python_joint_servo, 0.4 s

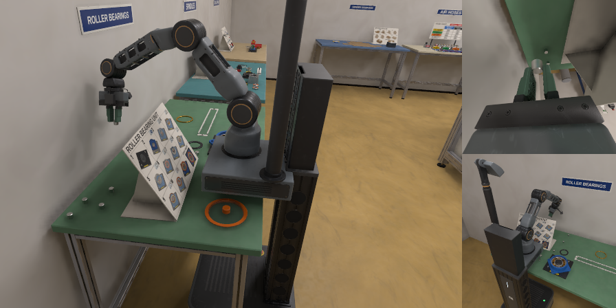R joints 6 34 87 22 65 68, 564 10 228, -4 34 -94, -100 -9 0, 16. Torso joints 585. Base. Camera 8 1005 677, 8 -87 -49, -99 -12 5
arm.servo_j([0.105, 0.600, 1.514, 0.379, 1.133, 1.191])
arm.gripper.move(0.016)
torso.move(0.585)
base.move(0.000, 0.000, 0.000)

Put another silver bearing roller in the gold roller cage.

arm.servo_j([0.292, 0.558, 1.582, 0.315, 1.214, 0.856])
arm.gripper.move(0.008)
